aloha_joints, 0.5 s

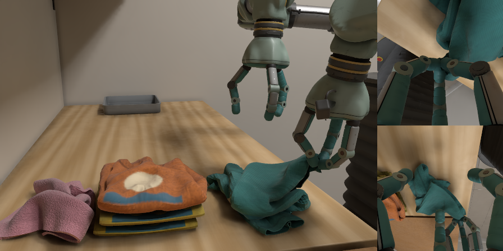R joints 95 23 -88 104 125 -106 -30, 484 -41 140, 8 9 -99, -82 58 -2, 89, tips 0 -52 147, 46 26 146, -46 26 147. L joints 98 40 -101 120 -117 85 39, 443 127 83, 9 -16 -98, 95 -27 13, 0, tips 0 9 143, 6 -3 142, -6 -5 143. Torso joints 259. Base. Camera 769 642 289, -18 -95 -24, -98 19 0
[1.703, 0.701, -1.771, 2.101, -2.037, 1.475, 0.688, 0.00, 0.000, 0.009, 0.143, 0.006, -0.003, 0.142, -0.006, -0.005, 0.143, 1.666, 0.401, -1.531, 1.813, 2.184, -1.846, -0.527, 0.63, 0.000, -0.052, 0.147, 0.046, 0.026, 0.146, -0.046, 0.026, 0.147, 0.259, 0.000, 0.000, 0.000]

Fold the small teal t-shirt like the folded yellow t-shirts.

[1.741, 0.832, -1.656, 2.084, -1.933, 1.457, 0.704, 0.11, 0.000, -0.010, 0.132, -0.016, 0.009, 0.124, 0.016, 0.010, 0.124, 1.666, 0.401, -1.531, 1.812, 2.184, -1.847, -0.527, 0.63, 0.000, -0.053, 0.147, 0.046, 0.026, 0.146, -0.046, 0.026, 0.147, 0.259, 0.000, 0.000, 0.001]
